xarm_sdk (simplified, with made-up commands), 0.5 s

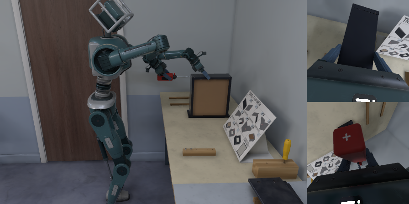R 420 88 306, 69 24 -68, 1 94 34, 42. L 684 100 304, 66 -1 -75, -2 -100 0, 95. Base. Camera 283 -1734 829, 1 93 -36, 100 -2 -1
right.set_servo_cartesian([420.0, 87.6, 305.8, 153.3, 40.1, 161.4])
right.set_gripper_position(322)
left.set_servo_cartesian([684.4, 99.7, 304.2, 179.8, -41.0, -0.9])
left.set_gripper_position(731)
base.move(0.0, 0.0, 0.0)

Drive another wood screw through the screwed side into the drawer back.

right.set_servo_cartesian([428.6, 88.2, 306.5, 153.1, 40.1, 161.3])
right.set_gripper_position(247)
left.set_servo_cartesian([683.9, 100.2, 304.1, 179.7, -40.9, -0.6])
left.set_gripper_position(657)
base.move(0.0, -0.1, 0.0)
